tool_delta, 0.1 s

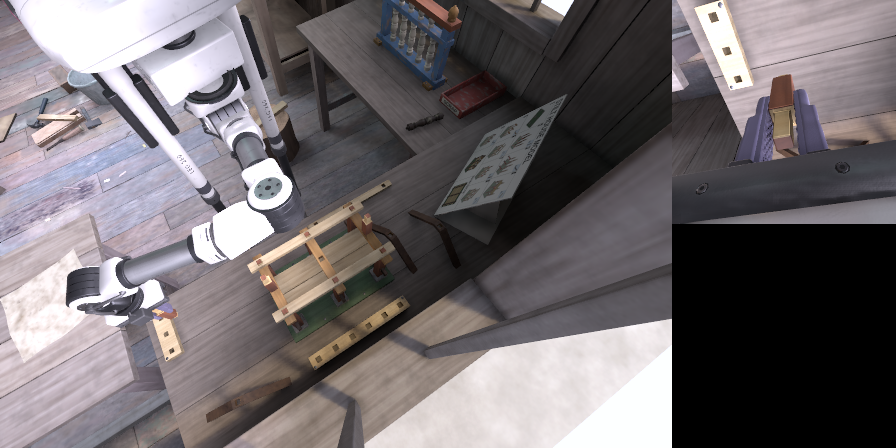R -470 741 132, 0 100 -1, 85 0 53, 19. Base. Camera 956, -6 90 43, 100 6 0

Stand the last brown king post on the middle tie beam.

R488552480499500500481 B500500500
